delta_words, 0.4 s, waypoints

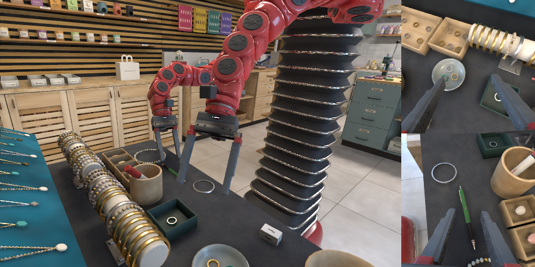R -85 332 656, 24 77 -59, -92 0 -38, 43. L 13 240 368, -22 79 -57, -93 1 37, 80. Camera 385, 1 36 93, 100 -4 0

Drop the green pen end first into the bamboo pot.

R down 38 near 6 tipaway 0 L right 0
